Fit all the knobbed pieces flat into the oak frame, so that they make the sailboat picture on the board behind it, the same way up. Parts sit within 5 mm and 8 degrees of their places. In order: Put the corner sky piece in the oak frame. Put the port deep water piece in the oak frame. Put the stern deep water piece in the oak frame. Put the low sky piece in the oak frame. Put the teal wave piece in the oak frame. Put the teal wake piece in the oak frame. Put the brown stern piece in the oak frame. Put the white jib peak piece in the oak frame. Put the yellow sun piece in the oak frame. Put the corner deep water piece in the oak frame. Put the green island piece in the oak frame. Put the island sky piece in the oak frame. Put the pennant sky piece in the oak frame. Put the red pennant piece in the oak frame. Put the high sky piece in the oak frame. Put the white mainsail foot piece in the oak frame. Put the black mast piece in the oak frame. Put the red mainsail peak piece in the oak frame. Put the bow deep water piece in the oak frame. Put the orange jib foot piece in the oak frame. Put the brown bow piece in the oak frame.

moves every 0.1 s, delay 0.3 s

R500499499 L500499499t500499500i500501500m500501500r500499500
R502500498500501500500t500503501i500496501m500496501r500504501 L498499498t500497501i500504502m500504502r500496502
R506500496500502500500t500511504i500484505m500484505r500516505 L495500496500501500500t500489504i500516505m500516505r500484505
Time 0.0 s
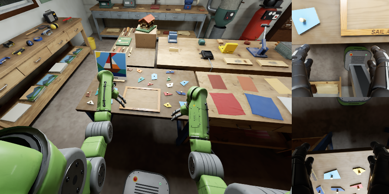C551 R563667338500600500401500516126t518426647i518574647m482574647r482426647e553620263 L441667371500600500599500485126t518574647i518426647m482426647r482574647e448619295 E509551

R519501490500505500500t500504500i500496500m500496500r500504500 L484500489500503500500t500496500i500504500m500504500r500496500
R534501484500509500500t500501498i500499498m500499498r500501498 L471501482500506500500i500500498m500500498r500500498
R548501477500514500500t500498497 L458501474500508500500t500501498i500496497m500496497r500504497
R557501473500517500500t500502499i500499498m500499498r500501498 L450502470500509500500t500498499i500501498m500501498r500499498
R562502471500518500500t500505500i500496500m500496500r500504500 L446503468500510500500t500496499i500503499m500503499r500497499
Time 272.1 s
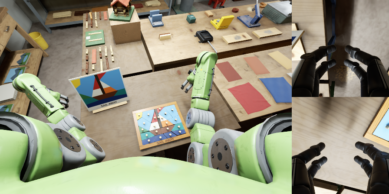C562 R580665357499600500422499437068t518458647i518542647m482542647r482458647e560618284 L361667324500600500403500475017t518517646i518483647m482483646r482517647e418617273 E500562

hold
hold
hold
hold
hold
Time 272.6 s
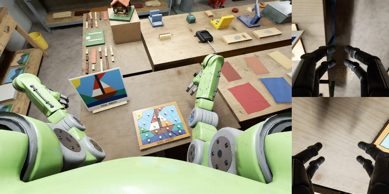C562 R586667356500600500423500436077t518453647i518546647m482546647r482453647e562619284 L361667324500600500403500475017t518517646i518483647m482483646r482517647e418617274 E500562

hold
R500500500
hold
hold
hold
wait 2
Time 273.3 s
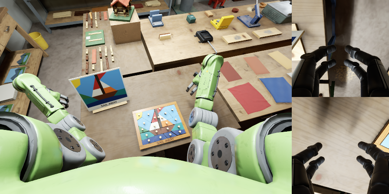C562 R586667356500600500423500436077t518453647i518546646m482546647r482453647e562619284 L361667324500600500403500475017t518517646i518483647m482483646r482517647e418617274 E500562

hold
hold
hold
hold
hold
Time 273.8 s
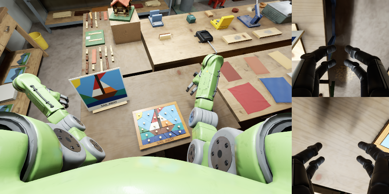C562 R586667356500600500423500436077t518453647i518546646m482546647r482453647e562619284 L361667324500600500403500475017t518517646i518483647m482483646r482517647e418617274 E500562

hold
hold
hold
hold
hold
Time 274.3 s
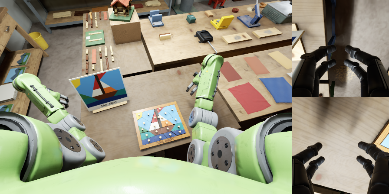C562 R586667356500600500423500436077t518453647i518546646m482546647r482453647e562619284 L361667324500600500403500475017t518517646i518483647m482483646r482517647e418617274 E500562

done
